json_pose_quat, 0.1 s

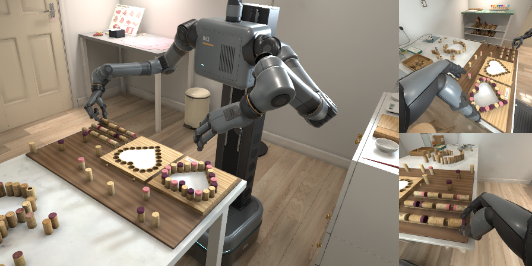R 445 -413 34, -9 57 -82, 99 -3 -13, 7, tips 16 29 123, 25 61 125, 6 44 72, -13 40 64. L 512 329 282, -36 -36 -86, -82 57 10, 96, tips 17 13 122, 29 -106 123, 6 -107 125, -18 -107 121. Base. Camera 1107 771 675, -67 -58 -47, -68 74 6
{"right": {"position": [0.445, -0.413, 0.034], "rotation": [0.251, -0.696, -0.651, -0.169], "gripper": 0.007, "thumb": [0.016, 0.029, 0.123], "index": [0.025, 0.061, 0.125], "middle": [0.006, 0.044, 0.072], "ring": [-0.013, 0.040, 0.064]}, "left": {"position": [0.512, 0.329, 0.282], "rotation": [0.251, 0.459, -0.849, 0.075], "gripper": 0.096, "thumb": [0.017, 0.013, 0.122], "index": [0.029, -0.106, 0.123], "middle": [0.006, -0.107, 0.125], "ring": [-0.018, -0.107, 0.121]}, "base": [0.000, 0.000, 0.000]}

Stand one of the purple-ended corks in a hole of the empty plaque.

{"right": {"position": [0.450, -0.402, 0.069], "rotation": [0.225, -0.696, -0.663, -0.157], "gripper": 0.000, "thumb": [0.018, 0.039, 0.121], "index": [0.024, 0.052, 0.122], "middle": [0.006, 0.044, 0.069], "ring": [-0.013, 0.040, 0.062]}}
